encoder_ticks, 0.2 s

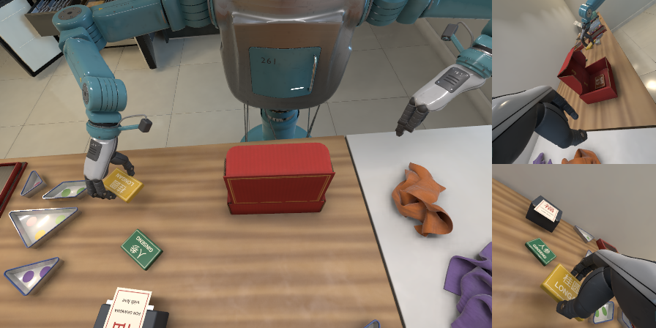R joints 101 73 -88 114 55 -76 70, 552 -388 103, 0 0 -100, 91 -42 0, 52, tips 15 13 125, 21 80 125, 4 80 125. L joints 82 88 -51 132 105 -61 -6, 419 270 193, 6 -7 -100, -64 76 -9, 14, tips 15 -27 125, 15 -67 126, 7 -43 74. Torso joints 188. Base. Camera 808 -10 633, -52 -11 -84, -10 99 -7
3196,2875,1049,3342,2670,1188,2847,52,15,13,125,21,80,125,4,80,125,2976,3054,1470,3549,3245,1354,1977,14,15,-27,125,15,-67,126,7,-43,74,188,0,0,2048

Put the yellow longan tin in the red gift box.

3196,2874,1050,3342,2670,1187,2847,38,17,40,119,20,62,122,4,70,123,2976,3055,1471,3549,3246,1354,1977,14,15,-27,124,15,-67,126,7,-43,75,188,0,0,2048
